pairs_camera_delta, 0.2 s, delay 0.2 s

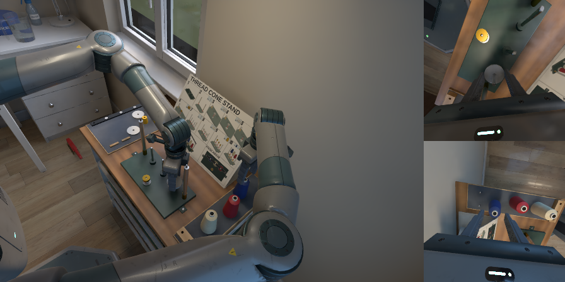R 125 122 819, -13 68 72, -72 44 -54, 60. L -139 149 862, -13 68 72, 16 -70 69, 56. Base. Camera 798, 13 -68 -72

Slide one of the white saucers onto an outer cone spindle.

R: position x=+0 y=-1 z=-1 | L: position x=-2 y=+11 z=+12 rotation rx=-0.1 ry=+0.2 rz=-0.2 grip=-10 | base forward=+0 left=+0 turn_left=+0.0
